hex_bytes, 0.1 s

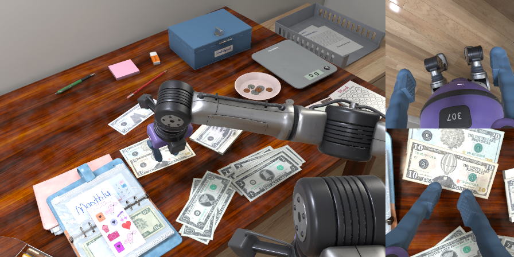R -85 664 637, -17 93 33, 89 0 46, 24. L 116 504 201, 0 100 0, 14 0 99, 100. Camera 725, -2 68 73, 100 4 0

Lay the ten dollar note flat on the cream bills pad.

8087F4802800800800C1F800800800800800800000
